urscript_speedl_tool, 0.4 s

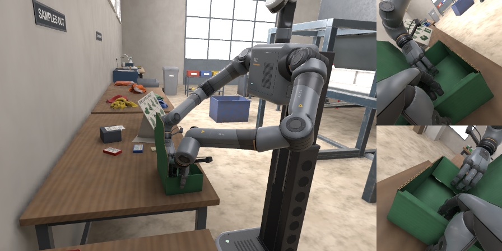R -67 544 1054, -1 100 1, 23 2 -97, 56, tips 17 11 124, 27 84 124, 6 83 124, -16 83 121. L -15 516 872, -6 100 5, 29 7 -96, 43, tips 17 -16 123, 26 -74 124, 6 -77 124, -15 -72 121. Base. Camera 563, 1 30 95, 100 -4 0

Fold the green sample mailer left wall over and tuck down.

speedl(in_tool([0.000, 0.000, 0.000, 0.00, 0.00, 0.00]), a=5) # right
rq_move(110) # right
set_thumb([0.000, 0.000, 0.000]) # right
set_index([0.000, 0.000, 0.000]) # right
set_middle([0.000, 0.000, 0.000]) # right
set_ring([0.000, 0.000, 0.000]) # right
speedl(in_tool([-0.001, 0.028, 0.047, -0.10, 0.10, -0.04]), a=5) # left
rq_move(233) # left
set_thumb([0.005, -0.049, -0.014]) # left
set_index([-0.004, 0.034, -0.008]) # left
set_middle([0.000, 0.022, -0.004]) # left
set_ring([-0.001, 0.010, 0.000]) # left
set_base([0.000, 0.000, 0.002])
